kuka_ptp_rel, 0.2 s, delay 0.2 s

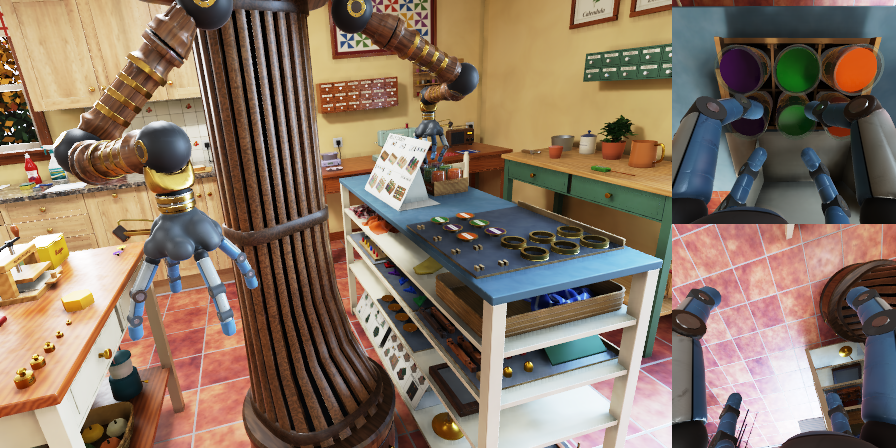R joints -62 -48 69 122 45 -98 -81, 375 -506 155, 0 0 -100, 0 100 0, 195, tips 0 -110 179, 109 0 179, 0 109 179, -109 0 179. L joints 57 60 94 86 -59 -84 50, -64 849 148, 0 1 -100, 96 28 0, 78, tips 0 49 179, 49 0 179, 0 -49 179, -49 0 179. Torso joints 642. Base. Camera 1030 -732 505, -71 62 -33, 68 73 -9

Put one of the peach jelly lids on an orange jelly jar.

R: PTP_REL {A1 0.09, A2 -0.03, A3 -0.04, A4 0.08, A5 0.01, A6 0.01, A7 -0.01}
L: PTP_REL {A1 -7.62, A2 0.31, A3 3.07, A4 5.15, A5 0.52, A6 -0.03, A7 1.63}
L: GRIP(77.9)
